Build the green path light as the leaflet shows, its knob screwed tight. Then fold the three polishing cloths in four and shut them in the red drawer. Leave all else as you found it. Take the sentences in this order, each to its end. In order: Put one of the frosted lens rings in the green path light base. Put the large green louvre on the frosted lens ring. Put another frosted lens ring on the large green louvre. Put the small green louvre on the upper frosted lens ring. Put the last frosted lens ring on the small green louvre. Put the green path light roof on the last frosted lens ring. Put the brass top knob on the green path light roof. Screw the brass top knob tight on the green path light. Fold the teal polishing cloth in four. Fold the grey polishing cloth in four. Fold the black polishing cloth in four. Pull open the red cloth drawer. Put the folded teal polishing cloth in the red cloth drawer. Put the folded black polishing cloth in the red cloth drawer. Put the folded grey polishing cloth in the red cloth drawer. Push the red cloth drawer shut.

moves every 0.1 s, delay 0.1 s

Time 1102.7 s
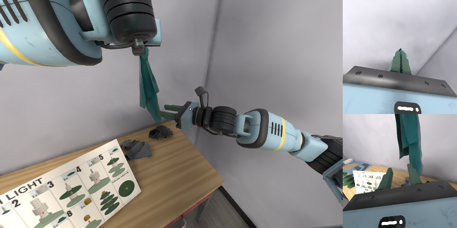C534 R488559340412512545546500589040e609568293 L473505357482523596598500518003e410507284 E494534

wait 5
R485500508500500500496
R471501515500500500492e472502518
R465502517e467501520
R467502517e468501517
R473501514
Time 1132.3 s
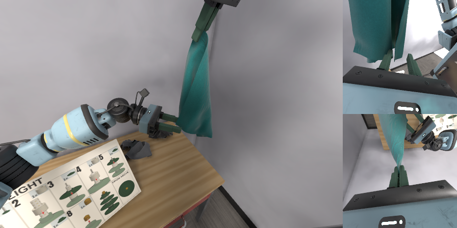C534 R514502338469587538423500436002e588496286 L507564324597518485484500401040e393568286 E494534

hold
hold
hold
hold
L502501500500500500485
L504501500
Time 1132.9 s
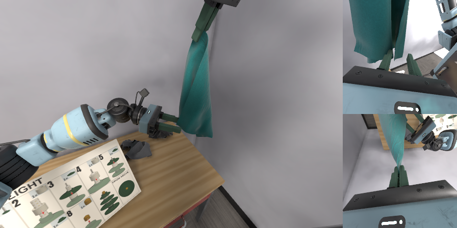C534 R514502338469587538423500436002e588496286 L507564324597518485485500401040e393568286 E494534

hold
hold
hold
hold
hold
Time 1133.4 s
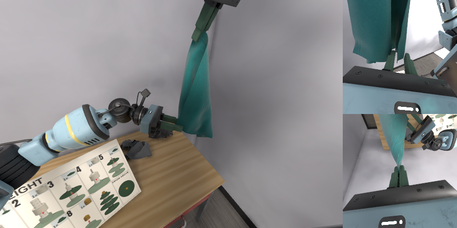C534 R514502338469587538423500436002e588496286 L508565324597518485485500401025e394568287 E494534

L501500500500500500475
hold
hold
hold
hold
